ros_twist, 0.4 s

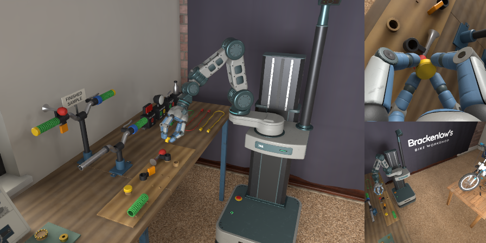R 415 -415 904, 61 -18 -77, -18 -98 8, 30, tips 0 -24 157, 25 0 157, 0 25 157, -24 0 157. Base. Camera 1513 204 1570, -81 -40 -42, -44 90 -2

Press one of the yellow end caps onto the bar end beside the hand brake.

twist: {linear: {x: -0.101, y: -0.112, z: 0.045}, angular: {x: 0.38, y: -0.79, z: -0.40}}
gripper: {position: 0.015}
thumb: {thumb_x: 0.000, thumb_y: 0.000, thumb_z: 0.000}
index: {index_x: 0.000, index_y: 0.000, index_z: 0.000}
middle: {middle_x: 0.000, middle_y: 0.000, middle_z: 0.000}
ring: {ring_x: 0.000, ring_y: 0.000, ring_z: 0.000}
cmd_vel: {linear: {x: 0.000, y: 0.000}, angular: {z: 0.000}}
